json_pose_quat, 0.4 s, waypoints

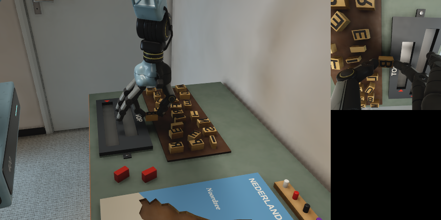R 545 257 66, -4 1 -100, -98 18 5, 36, tips 0 -31 176, 30 106 170, 0 29 178, -30 106 170. Camera 285 -516 536, 32 81 -50, 93 -37 1
{"arm": {"position": [0.545, 0.257, 0.066], "rotation": [0.014, 0.642, -0.766, -0.018], "gripper": 0.036, "thumb": [0.000, -0.031, 0.176], "index": [0.030, 0.106, 0.170], "middle": [0.000, 0.029, 0.178], "ring": [-0.030, 0.106, 0.170]}}

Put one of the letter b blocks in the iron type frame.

{"arm": {"position": [0.438, 0.218, 0.065], "rotation": [0.038, 0.654, -0.754, -0.044], "gripper": 0.021, "thumb": [0.000, -0.027, 0.175], "middle": [0.000, 0.024, 0.177]}}
